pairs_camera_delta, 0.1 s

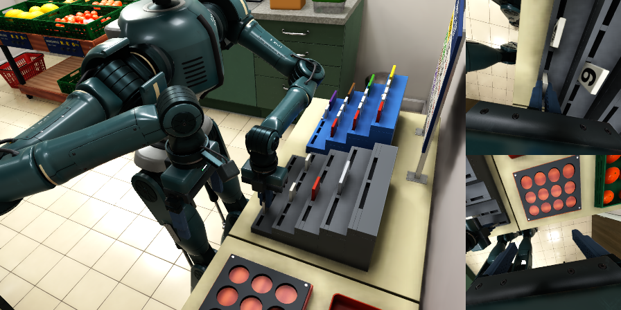R -57 97 642, 10 77 63, -45 60 -66, 110. L 89 126 948, 9 77 63, 88 23 -41, 7. Base. Camera 756, -10 -77 -63

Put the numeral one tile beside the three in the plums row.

R: position x=+0 y=+0 z=+0 | L: position x=-1 y=-21 z=-15 grip=-7
